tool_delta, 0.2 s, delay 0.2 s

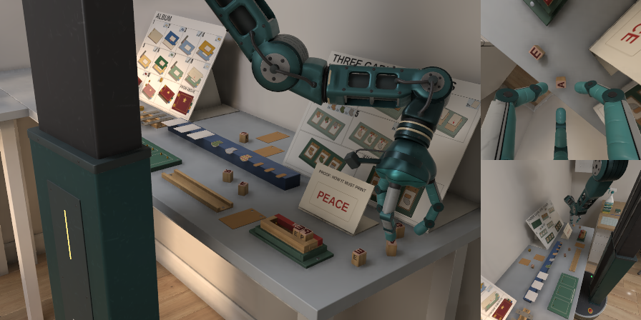R 283 498 905, 0 100 0, 61 0 79, 51, tips 0 -33 152, 30 17 152, -29 17 152. Base. Camera 1406, 0 38 92, 100 0 0

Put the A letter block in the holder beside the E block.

R502500527500500497470t500513500i487492500m512493500 B500500500
